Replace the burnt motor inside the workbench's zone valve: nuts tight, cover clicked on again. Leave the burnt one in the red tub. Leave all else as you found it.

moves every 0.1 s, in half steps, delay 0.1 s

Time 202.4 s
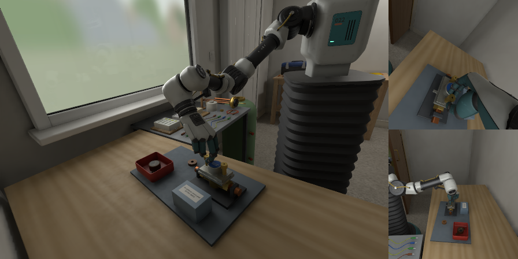C523 R507573368500600500565500424015t515532624i523562625m506561625r490540566l478539559e543528442

Rt500499500i500495500m500496500
Rt500501500i500499500m501500500
Rt501509497i499497498m500496498r500501499l501500499
Rt502517494i499494497m500494496r500500497l501500497
R502496504499514502500t501514496i499494498m499494497
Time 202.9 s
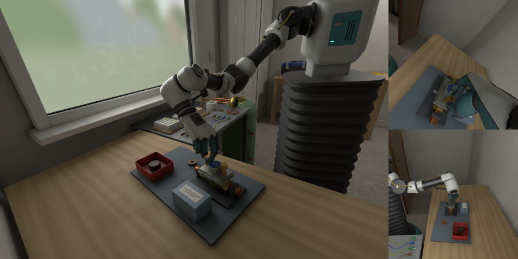C523 R507573368500600500566500425012t515533624i524560625m506560625r490540566l479539559e543528442

R502496504501550503500t501513496r500500497l501500497
R502496504502582501500t501513496i499494498m500494498r500500497
R503494502500598500500i499493498r500500497l500500498
R504496500497598501500t501515495i498492497m500492497r500500497l500500498
R504496500499598502500t502516494i498491497m499491496l500500498
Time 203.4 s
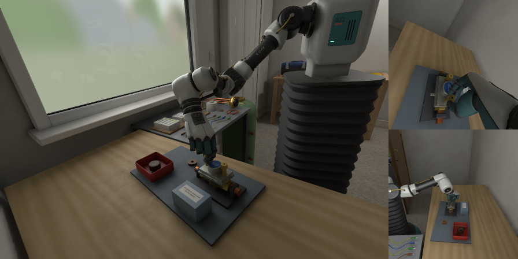C523 R507573369500600501517501401010t515535624i524560625m506560625r490540560l479539555e544535459

R504496500499600502500t502517494r500501497l500501498
R504496500500604500500i498491497m500491496l500501498
R503496499500610500500
R503496499500616500500
R503496499502618501500r499501499l500501499
